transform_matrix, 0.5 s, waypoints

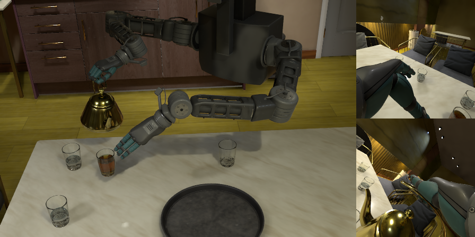R 531 -316 312, 46 -25 -85, 84 -17 51, 0, tips 63 96 80, 23 57 82, 5 55 82, -12 48 77. L 702 -14 263, -4 -64 -77, -100 7 -1, 96, tips 15 12 123, 21 -106 124, 4 -106 125, -13 -107 122. Camera 1611 869 1122, -68 -51 -52, -58 82 -4
right matrix: 0.275 0.843 0.463 0.531 0.952 -0.172 -0.252 -0.316 -0.132 0.510 -0.850 0.312; gripper: 0.000; thumb: 0.063 0.096 0.080; index: 0.023 0.057 0.082; middle: 0.005 0.055 0.082; ring: -0.012 0.048 0.077
left matrix: -0.055 -0.998 -0.036 0.702 -0.770 0.065 -0.635 -0.014 0.636 -0.007 -0.772 0.263; gripper: 0.096; thumb: 0.015 0.012 0.123; index: 0.021 -0.106 0.124; middle: 0.004 -0.106 0.125; ring: -0.013 -0.107 0.122

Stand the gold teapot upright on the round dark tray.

right matrix: 0.199 0.850 0.487 0.538 0.974 -0.119 -0.191 -0.275 -0.104 0.513 -0.852 0.362; thumb: 0.063 0.097 0.080; index: 0.023 0.058 0.082; middle: 0.005 0.056 0.082; ring: -0.012 0.049 0.077
left matrix: -0.054 -0.998 -0.020 0.741 -0.857 0.056 -0.512 0.087 0.512 -0.010 -0.859 0.313; index: 0.021 -0.106 0.125; middle: 0.004 -0.107 0.125
